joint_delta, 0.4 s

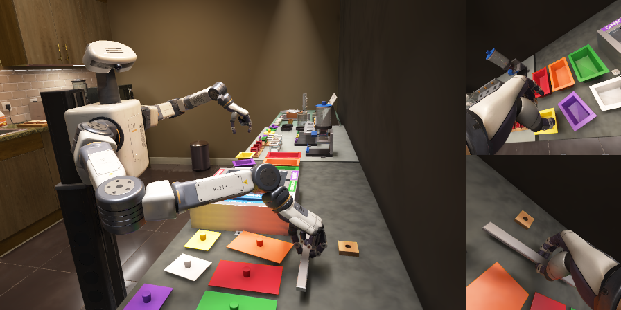R joints 63 58 -65 84 51 -63 45, 656 -416 827, 0 0 -100, 96 -28 0, 15, tips 15 31 124, 23 61 125, 5 61 125, -10 40 60, -21 40 54. L joints 82 77 -66 116 73 -76 38, 521 360 992, 0 0 -100, -100 0 0, 38, tips 15 -11 125, 15 -83 126, 6 -44 74, -10 -40 66, -22 -39 60. Torso joints 603. Base. Camera 498 -1086 1282, -2 96 -27, 100 0 -6

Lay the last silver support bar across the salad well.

R573501533535551397443485t502522492i499489496m500490496r500501498l500500498 L499500500500500501500499t500500500i500500500m500500500r500500500l501500499 B500500500
